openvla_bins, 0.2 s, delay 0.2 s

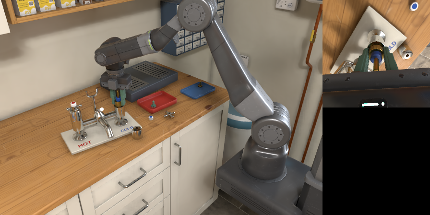R -174 -25 1180, 2 85 52, 96 13 -24, 29. Camera 708, -2 -85 -52

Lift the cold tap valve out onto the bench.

128 128 128 127 62 88 44
